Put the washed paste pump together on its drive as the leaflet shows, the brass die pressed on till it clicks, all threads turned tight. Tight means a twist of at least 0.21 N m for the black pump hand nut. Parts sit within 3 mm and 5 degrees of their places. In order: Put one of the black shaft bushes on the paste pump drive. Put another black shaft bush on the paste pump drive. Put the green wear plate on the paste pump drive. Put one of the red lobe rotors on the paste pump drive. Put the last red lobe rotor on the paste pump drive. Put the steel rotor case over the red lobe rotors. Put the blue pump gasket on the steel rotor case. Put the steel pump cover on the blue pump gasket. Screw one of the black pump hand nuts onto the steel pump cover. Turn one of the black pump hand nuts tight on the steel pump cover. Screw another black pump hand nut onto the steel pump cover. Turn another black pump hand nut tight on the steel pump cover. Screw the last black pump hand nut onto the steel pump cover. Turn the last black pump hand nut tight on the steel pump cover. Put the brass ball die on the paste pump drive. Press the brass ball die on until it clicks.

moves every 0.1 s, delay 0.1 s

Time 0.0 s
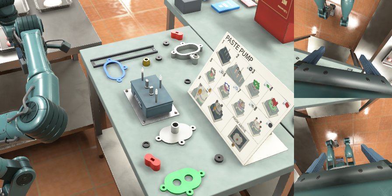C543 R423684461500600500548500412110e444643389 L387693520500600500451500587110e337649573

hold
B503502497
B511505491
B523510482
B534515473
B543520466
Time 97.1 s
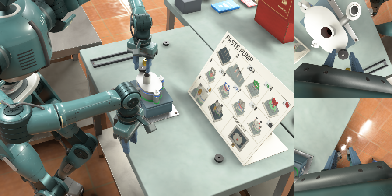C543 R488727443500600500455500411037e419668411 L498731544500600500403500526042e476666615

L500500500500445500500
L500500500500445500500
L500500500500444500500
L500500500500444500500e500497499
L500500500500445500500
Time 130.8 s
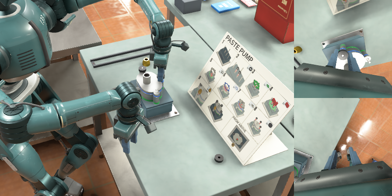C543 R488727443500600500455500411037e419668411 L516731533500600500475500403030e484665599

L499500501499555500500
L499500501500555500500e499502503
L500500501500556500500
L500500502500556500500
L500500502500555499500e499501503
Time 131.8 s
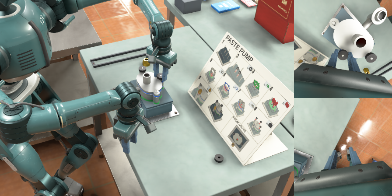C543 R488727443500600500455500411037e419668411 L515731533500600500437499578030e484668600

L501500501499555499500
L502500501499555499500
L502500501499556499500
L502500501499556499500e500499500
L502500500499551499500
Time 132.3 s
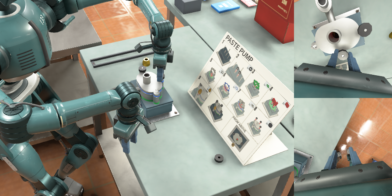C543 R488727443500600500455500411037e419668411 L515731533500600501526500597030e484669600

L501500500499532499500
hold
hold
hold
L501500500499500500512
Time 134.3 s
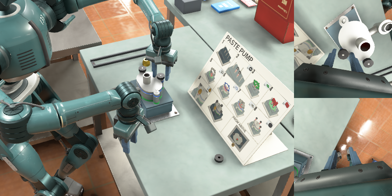C543 R488727443500600500455500411037e419668411 L516731533500600500402500521042e484667600

L500500500500445501500e499496501
L500500500500444500500
L500500500500445500500
L500500500500445500500
L500500500500444500500
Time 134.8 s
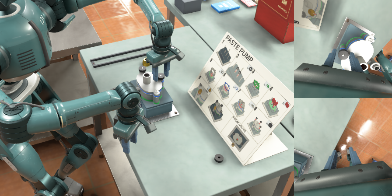C543 R488727443500600500455500411037e419668411 L516731533500600500426500433042e484666600

L500500500500445500500e500495498
L500500500500445500500
L500499500500445500500
L500500500500445501500
L500500500500444501500
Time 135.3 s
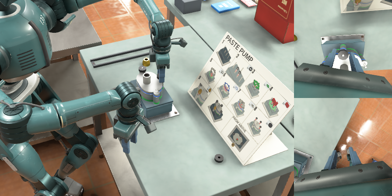C543 R488727443500600500455500411037e419668411 L516731533500600500521500402042e484665599

L500500500500444500500e500495498
L500500500500445500500
L499500500500458500460
L500500500500479500460
L500500500500495500460
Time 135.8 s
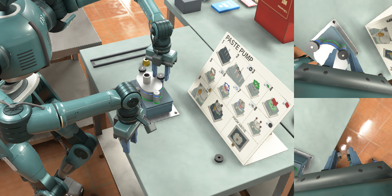C543 R488727443500600500455500411037e419668411 L516731533501600500590499457031e484663599

hold
hold
hold
L500500500500513500500
L500500500500536500500
L500500500500551500500
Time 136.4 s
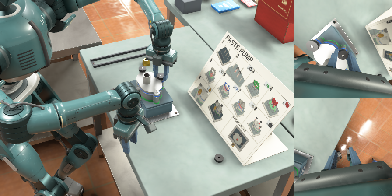C543 R488727443500600500455500411037e419668411 L516731533500600500583500444030e484664599

L500500500500556500500e500500500
L500500500500557500500
L500500500500557500500
L499500500500557499500
L499500501500557499500
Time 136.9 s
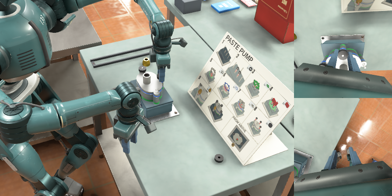C543 R488727443500600500455500411037e419668411 L516731533500600500491500400030e484665599

L499500501500557499500
L500500501500557500500e500500500
L500500501500558500500
L500500501500558499500
L500500501500557499500
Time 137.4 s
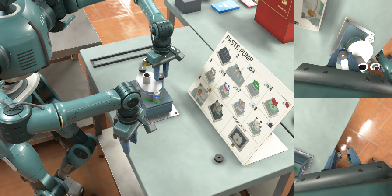C543 R488727443500600500455500411037e419668411 L516731533500600500408500461030e484667599

L500500501500557499500
L500500502500557499500e500499500
L501500502500557499500
L501500501500557499500
L501500501499557499500
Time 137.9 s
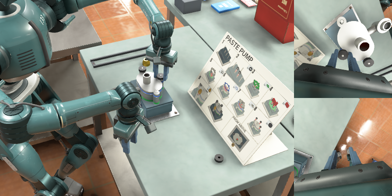C543 R488727443500600500455500411037e419668411 L516731533499600500416499554030e484667599

L501500501499552499500
L501500501499542499500
L501500501500528499500
L501500501500514499500
hold
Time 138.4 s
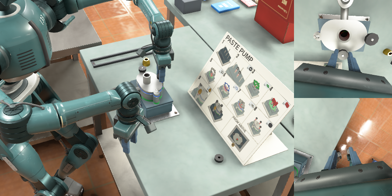C543 R488727443500600500455500411037e419668411 L515731533500600500482500598030e484669600

hold
L501500501500501500516
hold
hold
hold
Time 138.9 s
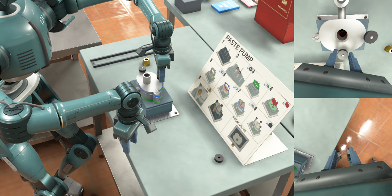C543 R488727443500600500455500411037e419668411 L516731533500600500486500599045e484669600

L500499500
L501491501e499494501
L505482502500498500500e499488499
L514477507500493500500e499489499
L523476511500489500500
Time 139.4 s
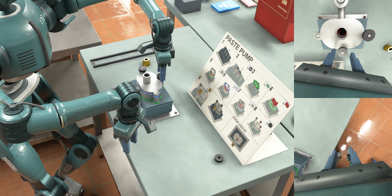C543 R488727443500600500455500411037e419668411 L517726534500600500484500599046e484665600

L523481511500489500500
L518489508500491500500
L509495504
L503498501
hold
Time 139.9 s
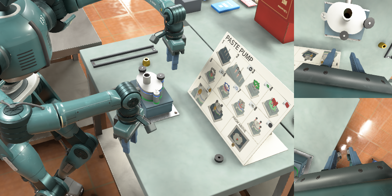C543 R488727443500600500455500411037e419668411 L526719538500600500469500595046e484664599

hold
B500499501
B501497505
B503493514
B506488524
B508483533
